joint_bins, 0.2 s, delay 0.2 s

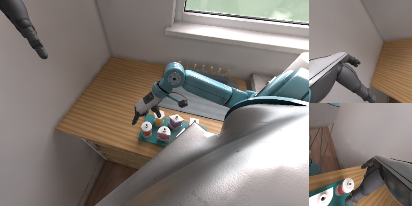R joints 3 46 -14 127 69 -75 -32, 314 -198 170, -2 4 -100, 36 93 3, 66, tips 15 -9 124, 16 102 125, 6 43 80. L joints 104 5 -70 88 63 -105 74, 472 -27 499, 0 0 -100, -100 0 0, 96, tips 15 12 123, 21 -106 124, 4 -106 125. Torso joints 473. Base. Head -40 54. Camera 81 -47 661, 45 -38 -81, -64 -77 0

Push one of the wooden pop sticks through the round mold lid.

126 127 134 128 128 127 130 169 128 135 129 128 120 129 128 128 128 128 128 128 128 128 128 128 255 128 128 128 128 128 128 128 128 128 128 128 128 128 128 128
